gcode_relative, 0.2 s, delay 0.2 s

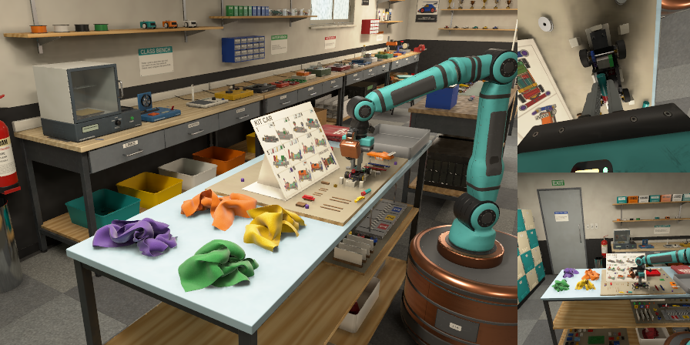R 606 22 67, 0 0 -100, -78 63 0, 13. Base. Camera 1181 1577 618, -12 -93 -33, -99 13 0

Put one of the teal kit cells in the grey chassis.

G91 G1 X-0.2 Y0.0 Z-2.7 A0.0 B0.0 C0.0 S0.4
